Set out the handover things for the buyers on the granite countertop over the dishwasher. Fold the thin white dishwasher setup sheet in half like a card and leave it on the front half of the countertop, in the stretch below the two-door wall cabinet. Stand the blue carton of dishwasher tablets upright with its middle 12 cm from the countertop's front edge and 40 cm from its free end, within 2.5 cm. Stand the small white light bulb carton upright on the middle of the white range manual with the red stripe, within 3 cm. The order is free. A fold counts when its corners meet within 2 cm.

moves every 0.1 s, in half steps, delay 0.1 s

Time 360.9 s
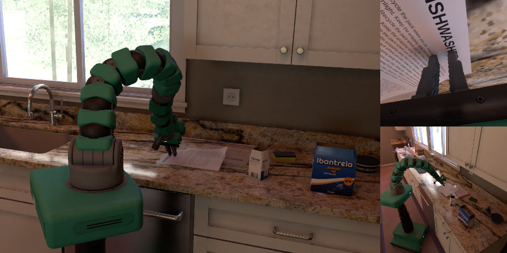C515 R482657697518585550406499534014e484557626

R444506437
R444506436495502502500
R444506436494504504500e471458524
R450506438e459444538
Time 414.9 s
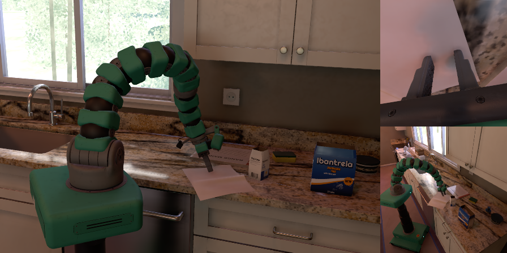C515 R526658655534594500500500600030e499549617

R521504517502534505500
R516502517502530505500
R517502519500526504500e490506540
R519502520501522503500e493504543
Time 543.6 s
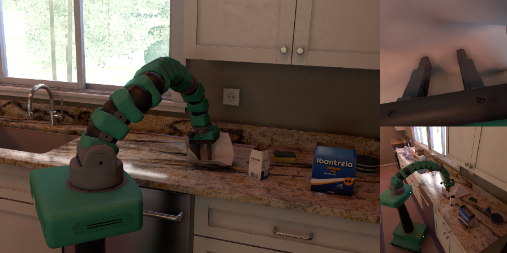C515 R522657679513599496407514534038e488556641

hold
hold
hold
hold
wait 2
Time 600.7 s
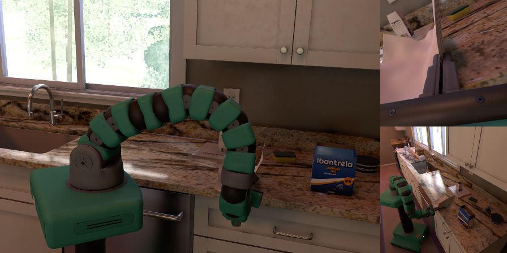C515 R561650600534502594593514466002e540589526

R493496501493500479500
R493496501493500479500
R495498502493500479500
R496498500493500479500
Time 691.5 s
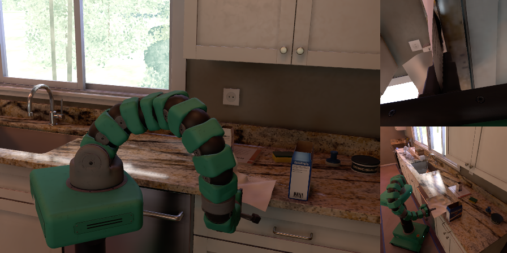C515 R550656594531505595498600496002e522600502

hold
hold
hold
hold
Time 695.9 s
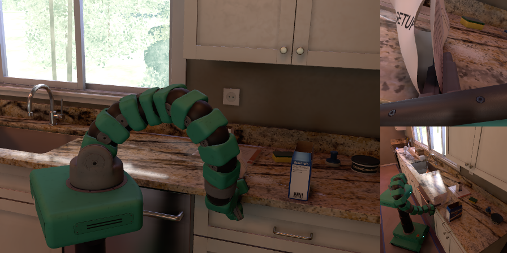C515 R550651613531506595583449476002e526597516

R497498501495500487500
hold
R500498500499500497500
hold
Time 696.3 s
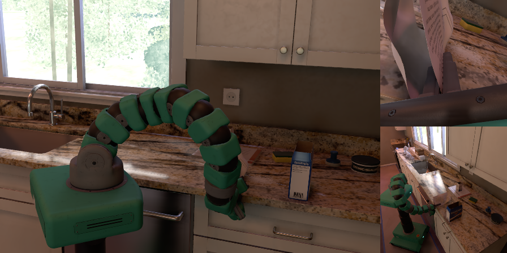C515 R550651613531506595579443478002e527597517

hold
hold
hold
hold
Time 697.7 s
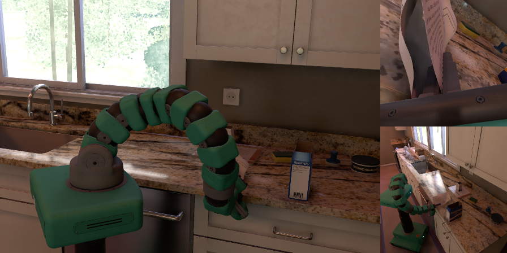C515 R549652613531506595564425484002e526598517

R496502498491498469500e504504502
R497500501492498474500
R498500499494500480500
R498500499493500481500
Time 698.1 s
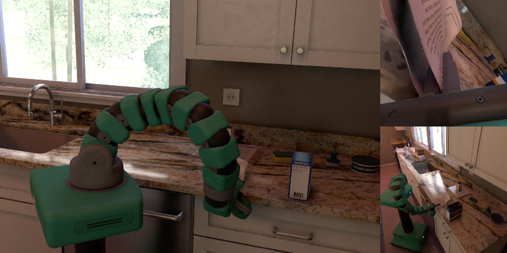C515 R549653613531505595546412490002e526599517

R498500499493500483500e504500502
R497500501494498484500
R498500499494498484500
R497500501495498482500e504500502
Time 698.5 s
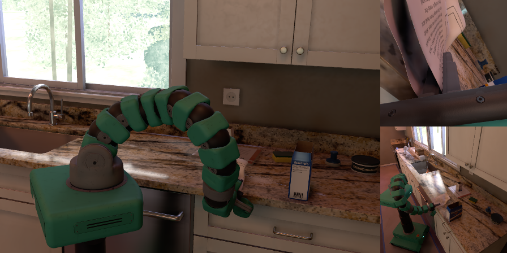C515 R548653613531506595535406494002e526599517

R499500502495500482500
R500500500495500487500
R498498499496500489500
R498498499497500492500
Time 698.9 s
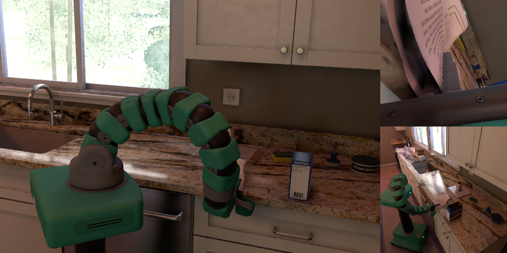C515 R548654614531506595524403498002e526600517

hold
hold
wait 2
R500496500502500505500
R500494500503500512500
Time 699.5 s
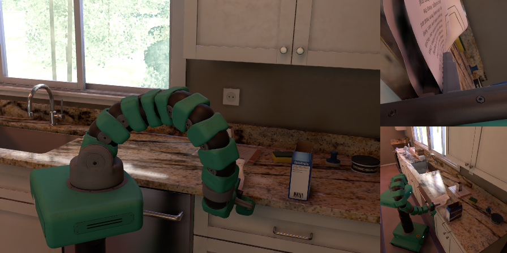C515 R548654614532506595522402499002e526600517

R501494498504500515500
R503492499506500516500
R502492501507502517500
R502492501506502516500
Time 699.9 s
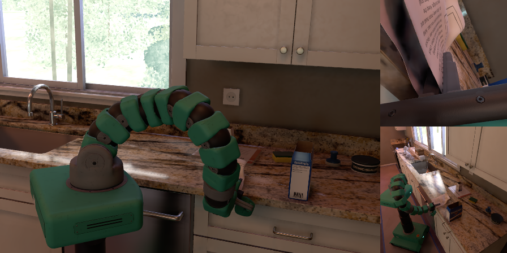C515 R549653614531506595533406495002e527599517

R500492500505500518500
R500492500505500518500
R503492499507502517500
R503490499507502517500
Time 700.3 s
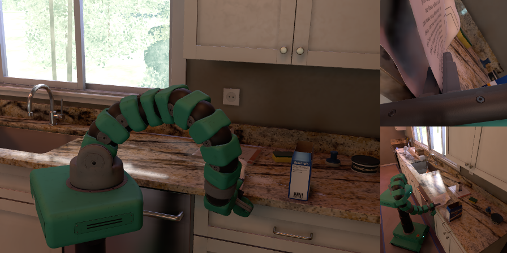C515 R549652614531506595545411491002e528597517

R503492499505500518500
R500492500505500518500
R500492500507500519500
R500492500507502517500
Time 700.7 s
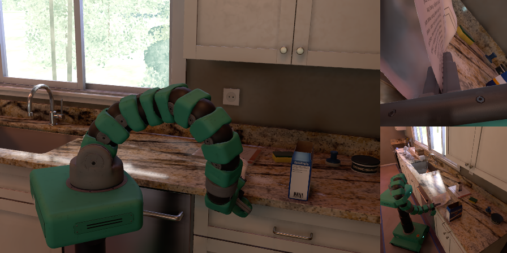C515 R549651614531506595557419487002e529596518

R502494501505502513500
R500494500503500512500
R500494500503500508500
hold
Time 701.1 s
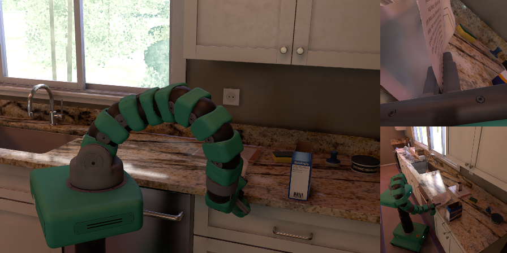C515 R550650614531506595564425484002e529595518

R498498499
hold
hold
R500498500500500500534
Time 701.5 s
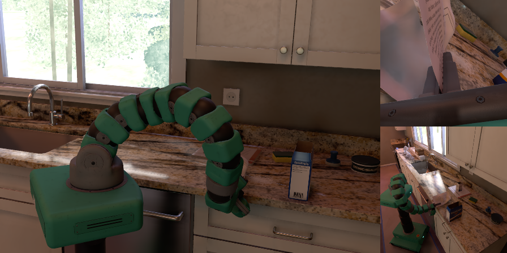C515 R550650614531506595565426483002e529595518

hold
hold
hold
hold
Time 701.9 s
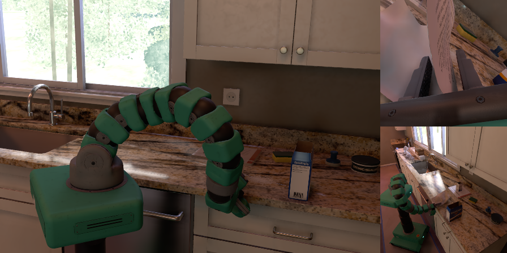C515 R550650614531506595565426483036e529595518

hold
hold
hold
hold
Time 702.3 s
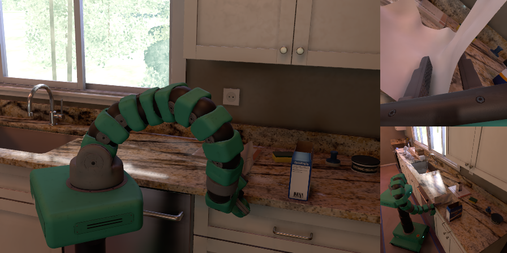C515 R550650614531506595565426483036e529595518

hold
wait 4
R497496501502500505500
R496496500504500511500
R496494500505500518500
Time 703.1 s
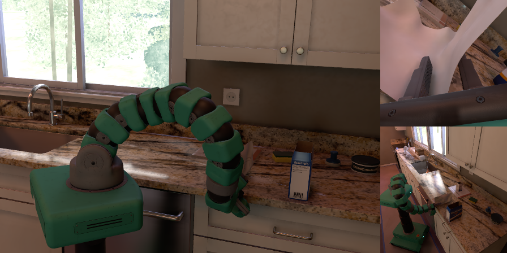C515 R550649614531506595566427483036e529595518

R496494500507502523500
R495492502510502529500
R493492501511502532500
R493492501510502534500
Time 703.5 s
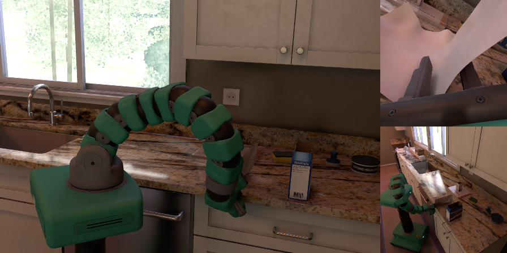C515 R549648614531506595579443477036e529594518

R493492501510502534500
R495492502511500532500
R497492501511500532500e513492511
R497492501510502529500
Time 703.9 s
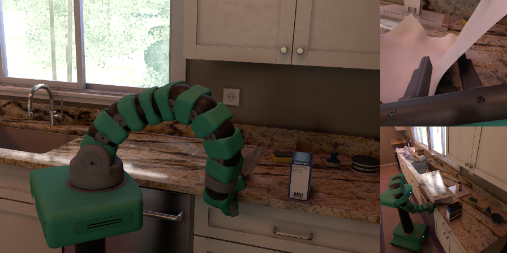C515 R548647614531506595590467473036e530592519

R496492500508502526500
R496494500507500519500
R498496499506500512500
R500496500502500505500
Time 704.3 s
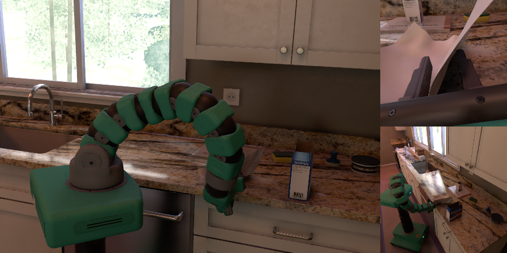C515 R547646614531506595594485471036e530592519

R500496500
hold
hold
hold
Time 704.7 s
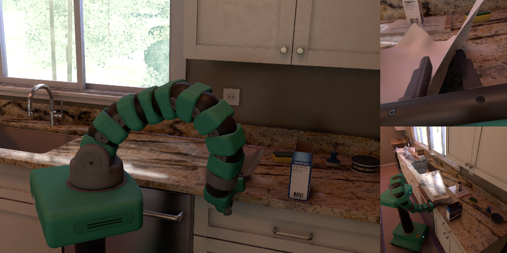C515 R547646614531506595595486470036e530591519

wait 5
R498498499500500500490
R498498499500500500490
R500498500500500500490
R500496500500500500490
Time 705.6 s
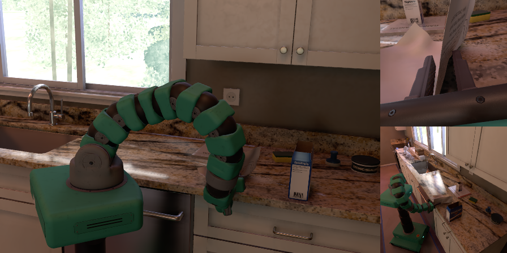C515 R547646614531506595595486470026e530591519

R500496500500500500490
R498498499500500500490
R498498499500500500492
R498498499500500500492
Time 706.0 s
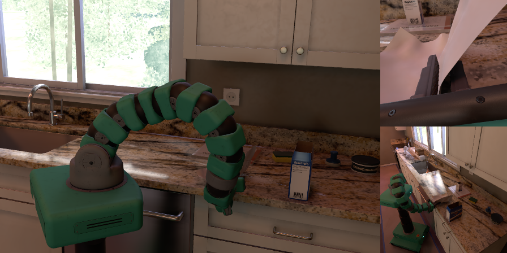C515 R547646614531506595595486470005e530591519

R500498500500500500495
R500498500
hold
hold
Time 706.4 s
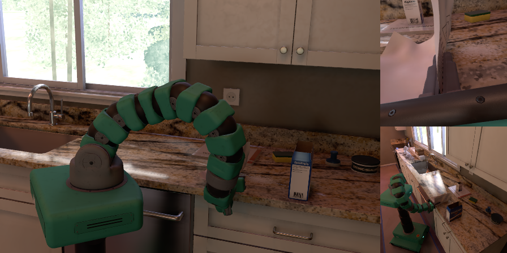C515 R547646614531506595595486471002e530591519

hold
hold
R508498497503500504500
R515498496503500508500
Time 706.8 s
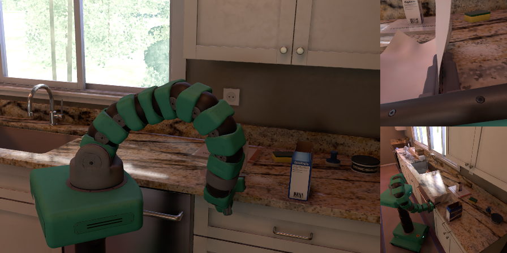C515 R547646614531506595595487470002e530591519

R522498495504502511500
R525496494506502512500
R528496493505500513500
R525498494505500513500
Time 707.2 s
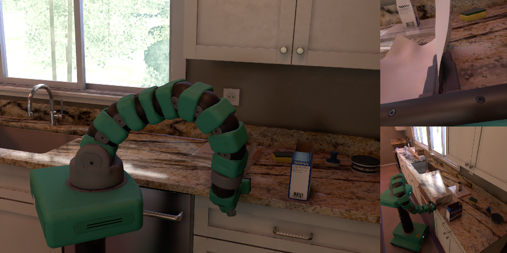C515 R553646613530505595595497470002e534589521

R522498495504502511500
R518500495503502508500
R508498497
hold
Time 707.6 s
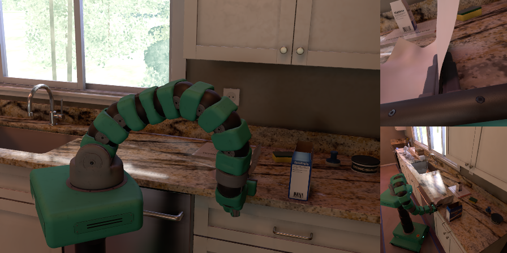C515 R557647612531505595595503469002e535589522

R498498499499500502500
R500498500
hold
hold
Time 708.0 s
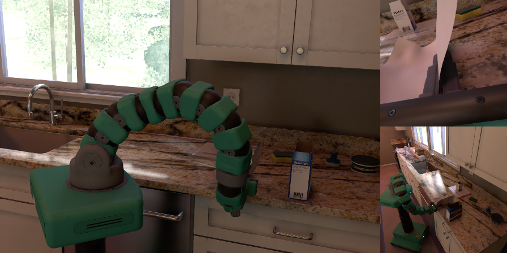C515 R557647612531506595595504469002e535588522

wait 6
R498498499500500500514
hold
hold
hold
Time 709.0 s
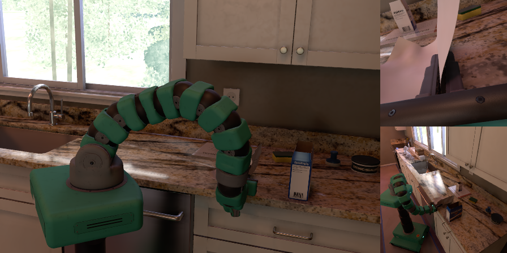C515 R557647612531506595595504469016e535589522

hold
hold
R492496474500500500540
R481496447500500500540
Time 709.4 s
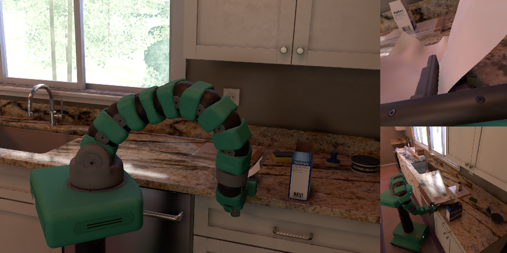C515 R557647610531506595595504469046e535588520

R473496418500500500534
R469496403
R465496392
R465492397498498499500
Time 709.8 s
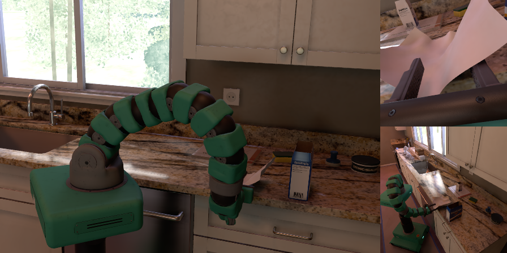C515 R551646593531506595595504468076e529588506

R465480412487498494500
R467468431476496491500
R473464454476496491500
R481474471481496493500
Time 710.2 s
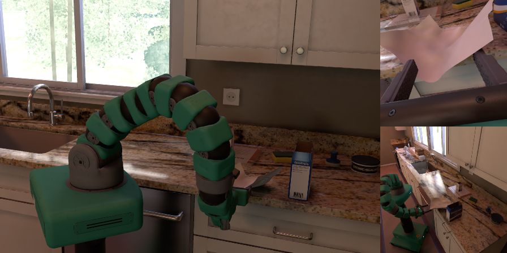C515 R543641576531517594595495470080e516576488

R492482485489496495500
Re506478512
Re510492511
R500498500500500500500
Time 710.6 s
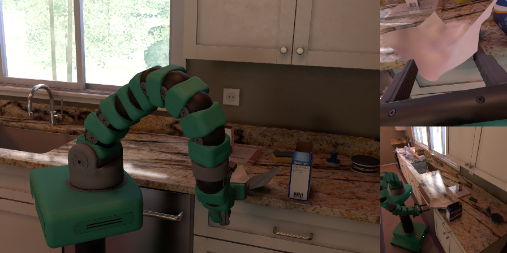C515 R542639574530521593595492471080e515570488

hold
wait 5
R500496500500502504500
R502492501501506512500
R503490504502508519500
